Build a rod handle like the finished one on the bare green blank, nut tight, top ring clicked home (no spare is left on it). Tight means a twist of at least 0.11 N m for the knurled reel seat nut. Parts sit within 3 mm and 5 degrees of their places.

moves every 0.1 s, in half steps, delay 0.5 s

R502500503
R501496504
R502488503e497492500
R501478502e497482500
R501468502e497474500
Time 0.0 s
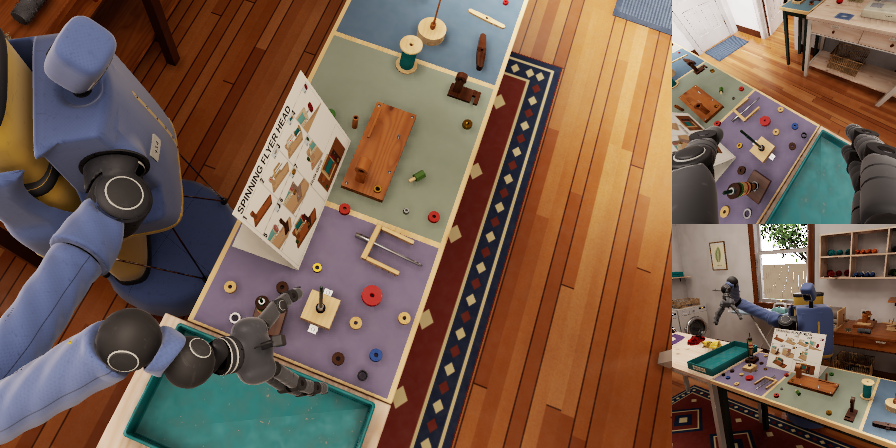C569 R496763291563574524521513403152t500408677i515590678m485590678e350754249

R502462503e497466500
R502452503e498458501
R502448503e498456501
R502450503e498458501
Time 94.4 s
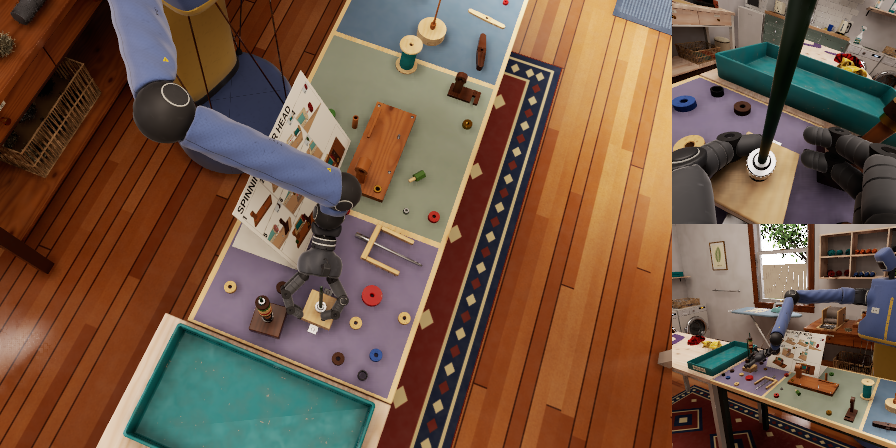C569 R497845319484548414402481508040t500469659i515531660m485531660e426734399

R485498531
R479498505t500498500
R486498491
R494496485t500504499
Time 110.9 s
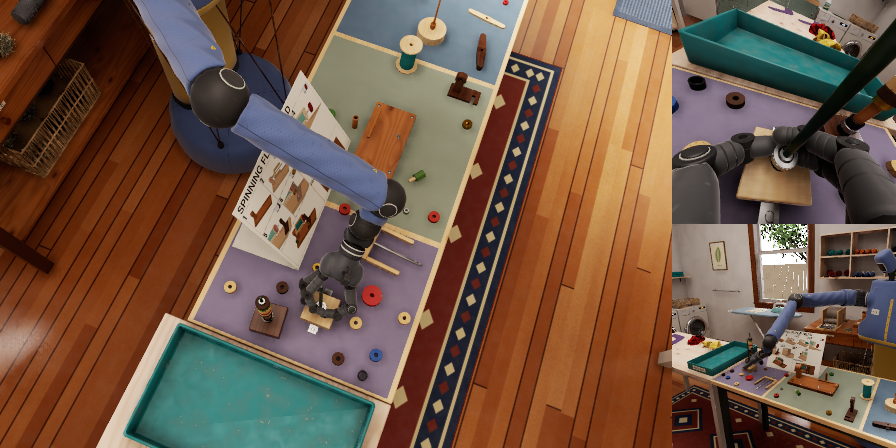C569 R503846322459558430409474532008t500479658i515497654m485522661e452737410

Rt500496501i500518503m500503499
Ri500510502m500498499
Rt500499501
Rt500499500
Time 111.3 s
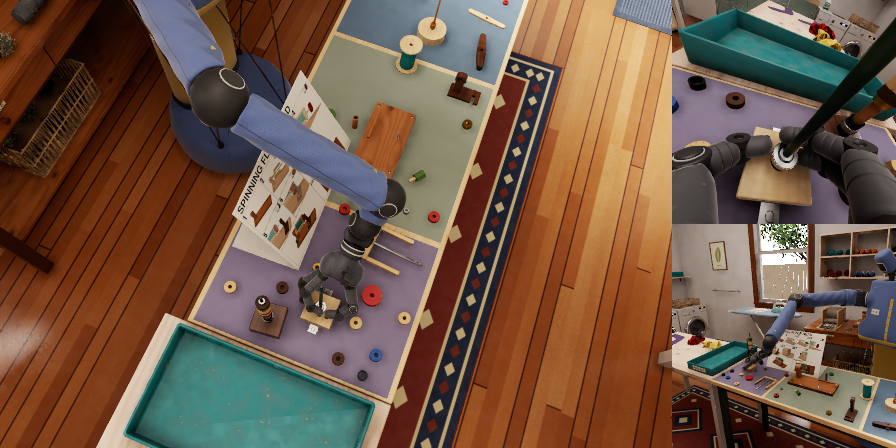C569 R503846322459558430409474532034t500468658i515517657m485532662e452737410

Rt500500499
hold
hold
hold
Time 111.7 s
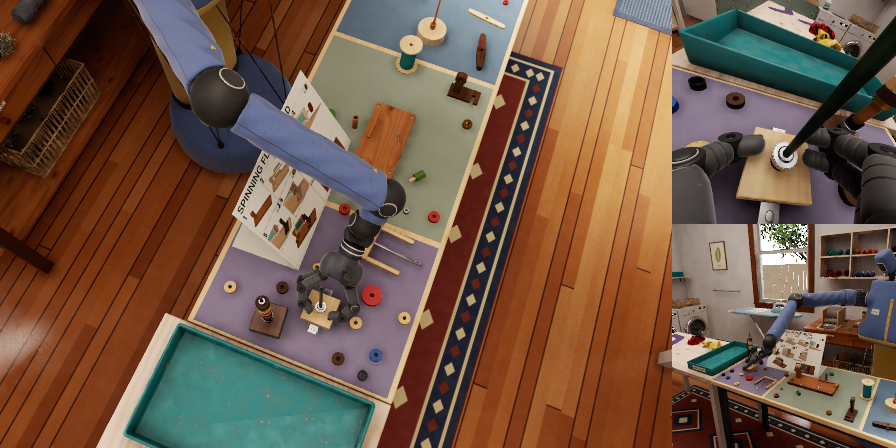C569 R503846322459558430409474532042t500467659i515531660m485532661e452737410

R499494508500490500500t500504501i500497501m500495500
R500494510500482500500t500505499i500497499m500496498
R497494507500474500500t500510497i500492497m500492497
R501494504500470500500t500515494i500488495m500488495
R500496503500470500500t500499501i500500501m500500501
R500496503500468500500t500494503e434488474
R498496504500468500500t500492503m500506503e418504468
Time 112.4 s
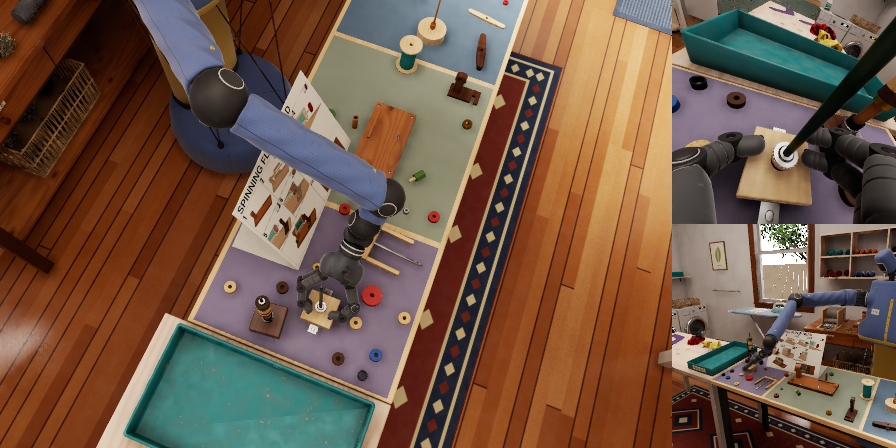C569 R503846323462558428408474528039t500469658i515530660m485530660e448734408

R497494502500468500500t500496501m500503501e409514467
R498496501500472500500t500499500e416520472
R501494502499478498500t500501500e430520479
hold
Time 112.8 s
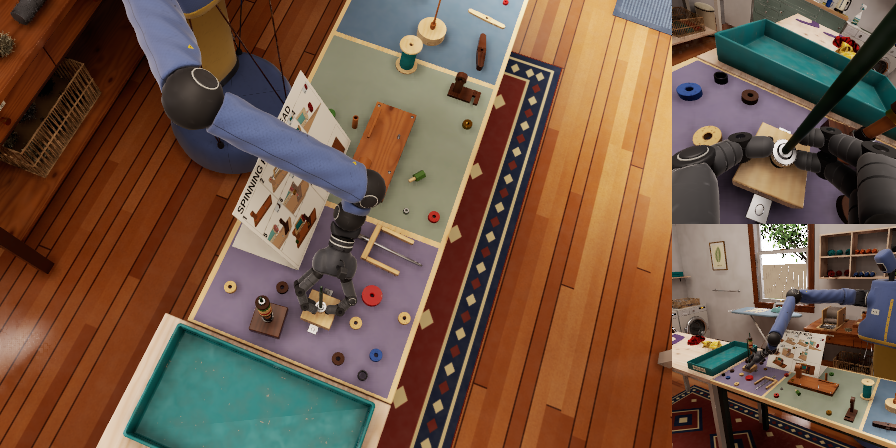C569 R504846323480558421404473504029t500473657i515525659m485525659e435728403

hold
R500498503500498500500
hold
hold
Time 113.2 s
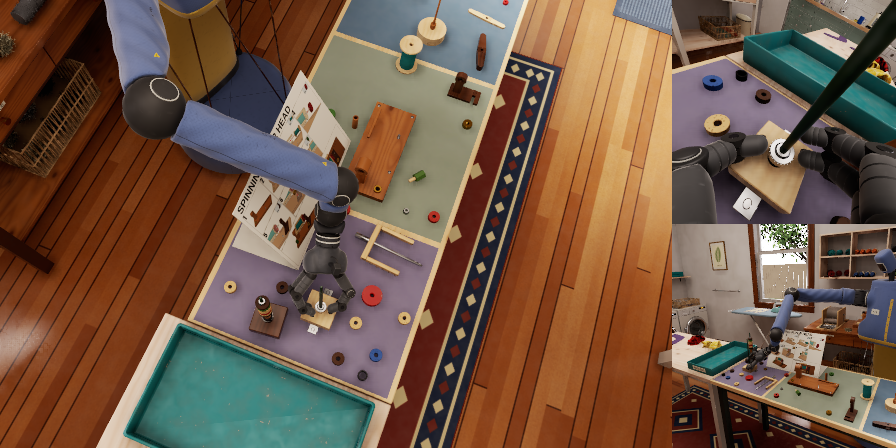C569 R504845323495558419405473487035t500470659i515527660m485528660e418730397

Rt500505500i500496500m500496500
Rm500495500
Rt500505500i500495500m500495500
R500496503t500498499i500495500m500495500
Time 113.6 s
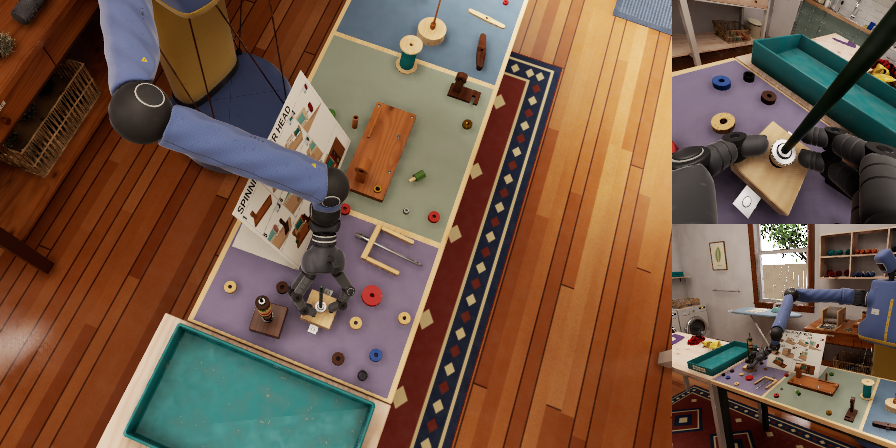C569 R504845323498558418405473484034t500471659i515527660m485528660e416730397

Ri500495500m500495500
Ri500495500m500495500
Rt500499500i500495500m500495500
Ri500495501m500501500
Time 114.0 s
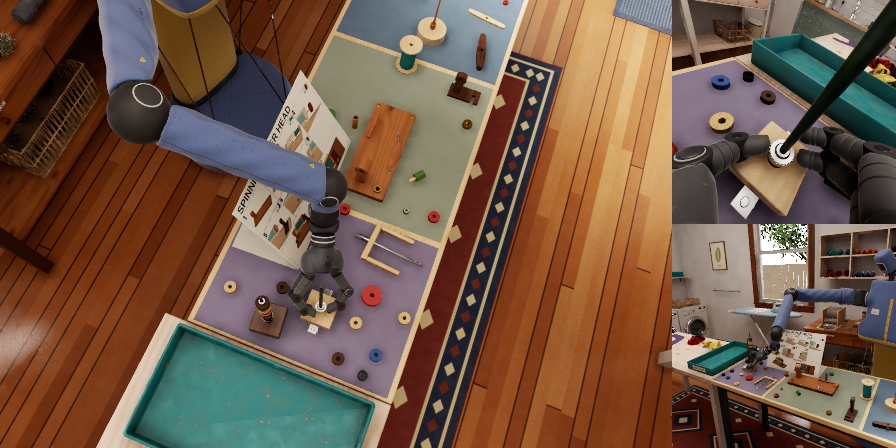C569 R504845323498558419405474483026t500474659i515523660m485524660e416730397

Ri500495500
Ri500495500
Ri500495500
Ri500495500
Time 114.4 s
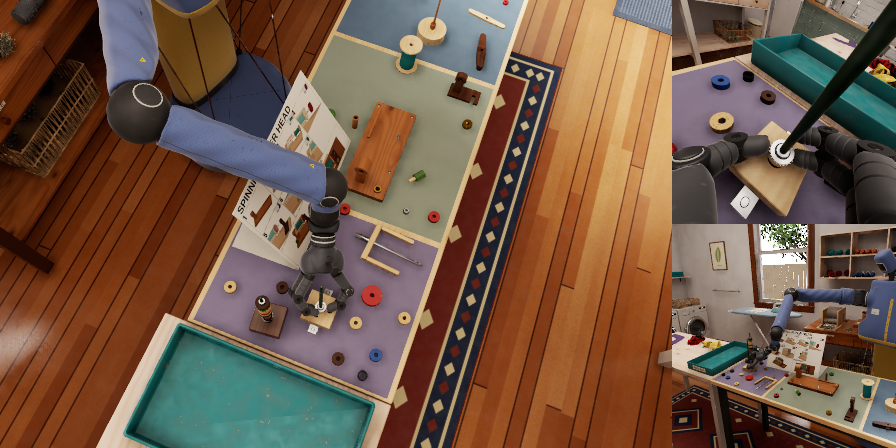C569 R504845323498558419405473483024t500472658i515517660m485519660e416730397

Rt500503500i500498500
Rt500509498i500497498m500495498
Rt500515494i500493495m500489495
Rt500515493i500491494m500488494
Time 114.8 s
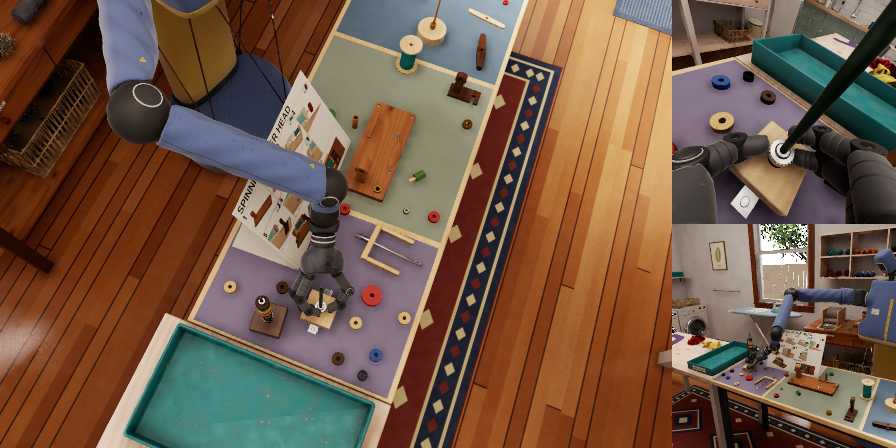C569 R504845323498558419405473483022t500472658i515511660m485521660e416730397

Rt500514493m500488494
Rt500514493m500486493
Ri500497499m500485493
Rt500515493i500496499m500483493
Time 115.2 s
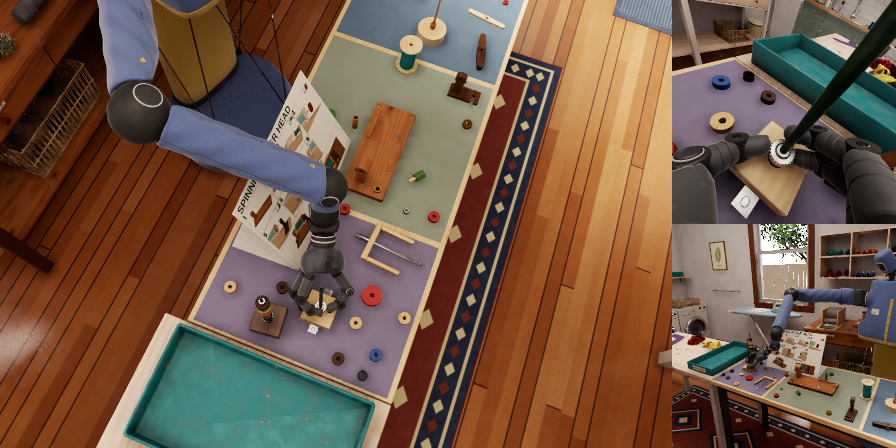C569 R504845323498558419405473483016t500476658i515508659m485520660e416730397

hold
R496494505500502500500
R495494504500506500500
R495496504500512500500
R495496504500514500500
R496496505500516500500
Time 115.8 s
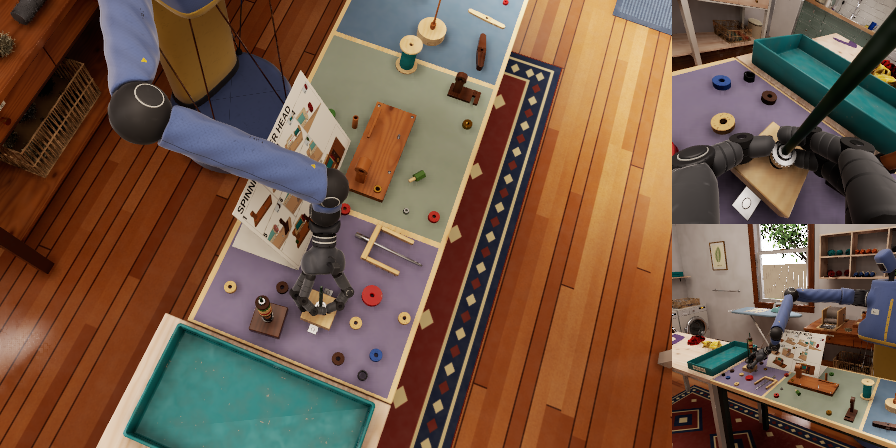C569 R505845323498558419405473483009t500479658i515501656m485520660e416730397

R495496504499516498500t500515492i500499500m500482491
R495496504499516498500
R495496504500516500500
R495496504498516501500
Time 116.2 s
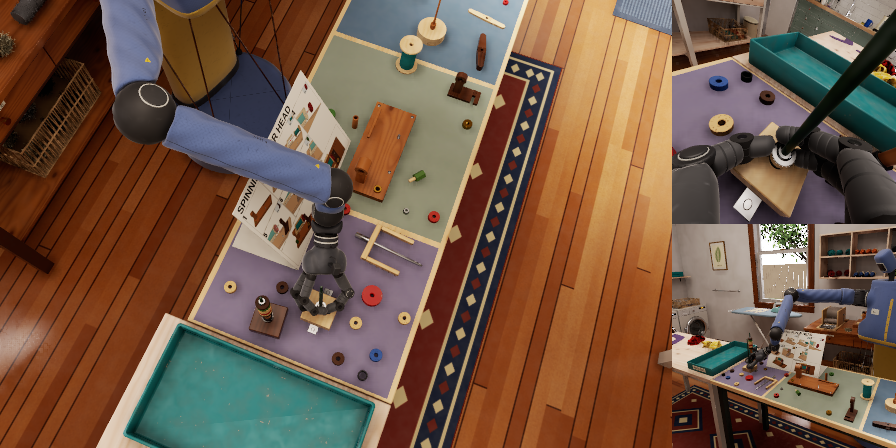C569 R505845323493558419404473489009t500479658i515500656m485520661e421732398

R495496504498516501500
R494496505500516500500
R494496505500516500500t500514493m500481489
R494496505500516500500
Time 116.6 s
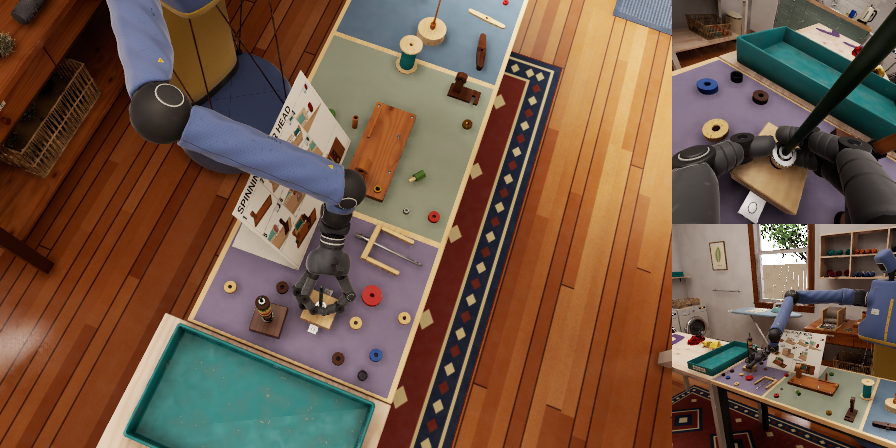C569 R504845323483559421403474501008t500479658i515500657m485521661e428734400

R494496505499516498500
R494496505499516498500
R494496505498516501500e545510522
R494496505498516501500e556498526
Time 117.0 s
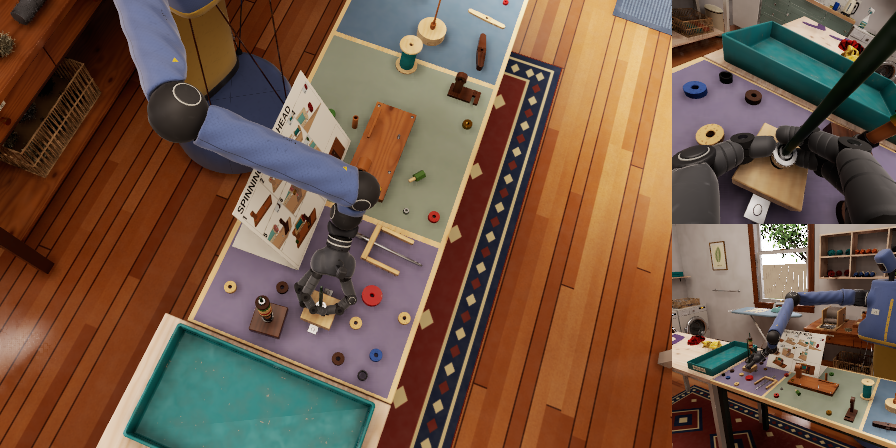C569 R504845323474559423404473512008t500480657i515500657m485521662e435737402

R495494504e537498517
Rt500513494m500480488
hold
hold
